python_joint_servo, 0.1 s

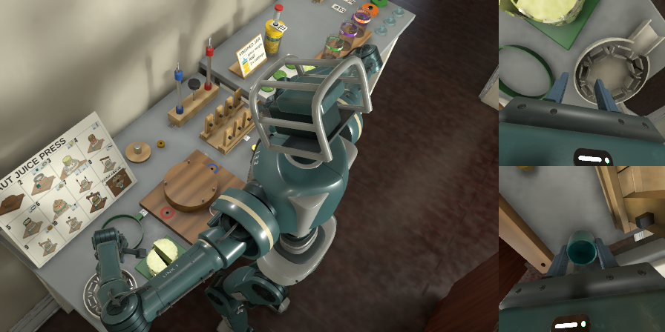R joints 91 84 -130 115 -109 56 -38, 304 -409 28, 0 -2 -100, 96 -26 0, 49. L joints 94 83 -126 114 -104 61 -123, 334 405 60, 1 0 -100, -38 92 0, 49. Torso joints 450. Base. Camera -175 659 1395, 26 -50 -82, -80 -59 11
right.servo_j([1.596, 1.464, -2.277, 2.003, -1.910, 0.971, -0.656])
right.gripper.move(0.049)
left.servo_j([1.643, 1.448, -2.193, 1.985, -1.812, 1.059, -2.149])
left.gripper.move(0.049)
torso.move(0.450)
base.move(0.000, 0.000, 0.000)

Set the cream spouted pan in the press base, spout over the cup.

right.servo_j([1.604, 1.474, -2.271, 2.012, -1.906, 0.985, -0.661])
right.gripper.move(0.043)
